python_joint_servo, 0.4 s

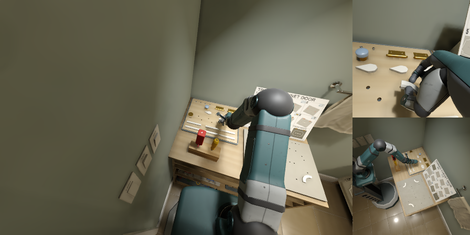R joints -1 51 106 -22 40, 671 46 70, 22 39 -89, 87 -49 0, 3, tips 18 33 107, 19 58 108, 6 44 63. Torso joints 691. Base. Camera 13 194 837, 60 18 -78, 28 -96 0
arm.servo_j([-0.021, 0.885, 1.855, -0.377, 0.696])
arm.gripper.move(0.003)
arm.move_thumb(0.018, 0.033, 0.107)
arm.move_index(0.019, 0.058, 0.108)
arm.move_middle(0.006, 0.044, 0.063)
torso.move(0.691)
base.move(0.000, 0.000, 0.000)

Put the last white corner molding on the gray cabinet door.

arm.servo_j([0.154, 0.843, 1.934, -0.408, 0.693])
arm.gripper.move(0.000)
arm.move_thumb(0.018, 0.038, 0.104)
arm.move_index(0.020, 0.052, 0.106)
